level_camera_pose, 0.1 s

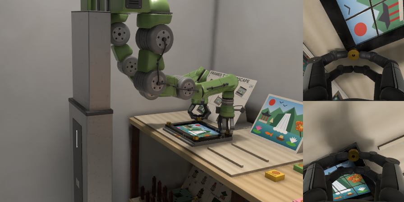R 378 536 1652, -1 100 0, 4 0 -100, 20, tips 18 -18 130, 18 18 130, -18 7 126, -18 -8 126. L 278 536 1894, -1 100 0, -100 -1 -4, 20, tips 18 18 130, 18 -18 130, -18 -7 126, -18 8 126. Base. Camera 581, 1 22 97, 100 -3 0
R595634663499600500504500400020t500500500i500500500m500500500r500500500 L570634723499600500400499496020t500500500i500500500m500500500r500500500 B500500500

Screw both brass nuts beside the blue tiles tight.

R595634665500600501455500411005t500507497i500489495m500500501 L572634723499600500410499543005t500495497i500510495m500500501r500499500
